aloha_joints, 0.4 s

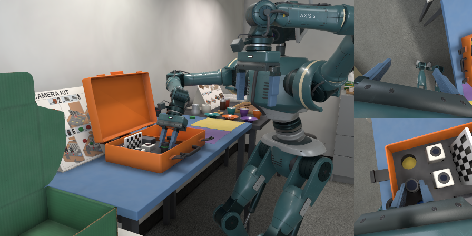R joints 84 34 -94 104 -116 62 41, 523 -57 61, 41 27 -87, 57 -82 1, 33. L joints -30 134 38 85 126 -92 21, 461 351 299, 0 0 -100, 0 -100 0, 110. Torso joints 346. Base. Camera 1009 965 417, -45 -87 -21, -89 46 1
[-0.530, 2.332, 0.661, 1.489, 2.207, -1.604, 0.371, 1.00, 1.473, 0.597, -1.636, 1.810, -2.020, 1.074, 0.719, 0.30, 0.346, 0.000, 0.000, 0.000]

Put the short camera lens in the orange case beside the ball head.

[-0.530, 2.332, 0.661, 1.489, 2.207, -1.603, 0.370, 1.00, 1.456, 0.594, -1.644, 1.803, -2.039, 1.061, 0.722, 0.24, 0.346, 0.000, 0.000, 0.000]
